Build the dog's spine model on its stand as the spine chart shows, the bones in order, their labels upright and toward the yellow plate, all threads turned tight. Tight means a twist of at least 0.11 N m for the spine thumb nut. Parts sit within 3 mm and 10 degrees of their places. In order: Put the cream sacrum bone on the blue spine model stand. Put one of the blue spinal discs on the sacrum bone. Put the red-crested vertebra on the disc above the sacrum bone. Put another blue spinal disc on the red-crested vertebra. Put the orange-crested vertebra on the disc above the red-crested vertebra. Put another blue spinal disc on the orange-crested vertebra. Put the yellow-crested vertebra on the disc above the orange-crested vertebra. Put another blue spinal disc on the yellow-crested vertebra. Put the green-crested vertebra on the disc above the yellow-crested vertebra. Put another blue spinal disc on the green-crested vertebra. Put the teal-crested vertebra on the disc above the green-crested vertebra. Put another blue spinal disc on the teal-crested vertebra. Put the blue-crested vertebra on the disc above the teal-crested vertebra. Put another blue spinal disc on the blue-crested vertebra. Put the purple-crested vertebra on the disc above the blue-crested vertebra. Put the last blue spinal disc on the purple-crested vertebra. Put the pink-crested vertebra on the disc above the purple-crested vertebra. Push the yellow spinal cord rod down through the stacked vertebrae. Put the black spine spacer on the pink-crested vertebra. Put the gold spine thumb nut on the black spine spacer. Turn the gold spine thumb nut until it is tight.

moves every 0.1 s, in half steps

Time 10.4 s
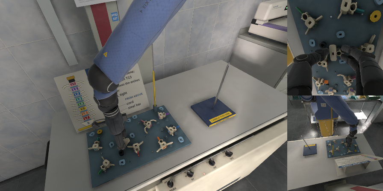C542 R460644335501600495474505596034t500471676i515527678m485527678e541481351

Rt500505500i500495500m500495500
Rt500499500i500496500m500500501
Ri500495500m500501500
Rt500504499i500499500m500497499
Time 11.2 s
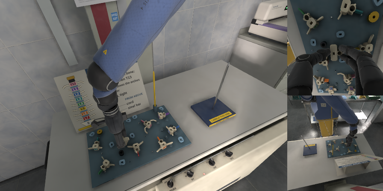C542 R460641335501600495474505596025t500475676i515520677m485526678e541480351

R498468499
R498464499t500507498m500490497
R499466497
R499474497
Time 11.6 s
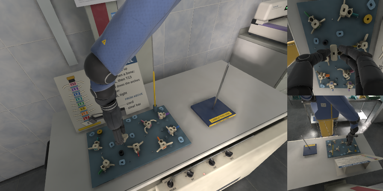C542 R460635335501600495474505596024t500475676i515519677m485526678e544476350

R499484497
hold
R499498497
hold
R501496498
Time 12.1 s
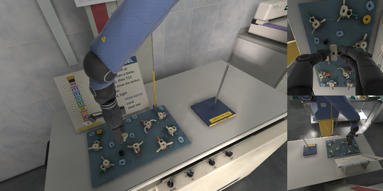C542 R460634335501600495474505596024t500475676i515519677m485526678e545475349

R511484501
R524472507
R546466517
R566466526
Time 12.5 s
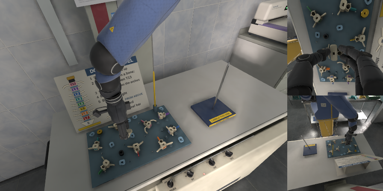C542 R467629338501600495474505596024t500475676i515519677m485526678e551471350

R578468533
R584474534e573470517
R588478536e574472515
R588482536e575478518
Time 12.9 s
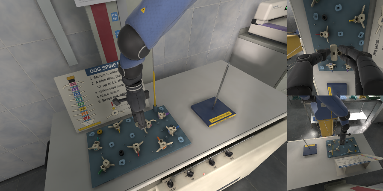C542 R486623346501600495474505596024t500475676i515519677m485526678e567464354

R589488537e578488524
R589492537e594512545
R588496539e606536560
R589500542e607540559
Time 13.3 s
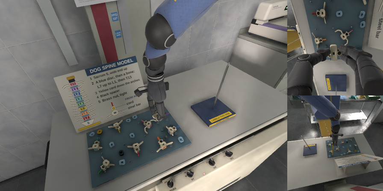C542 R505622355501600495474505596024t500475676i515519677m485526678e588465362

R588504539e604544552
R585506537e599544545
R586514535e600554543
R584518539e596556538
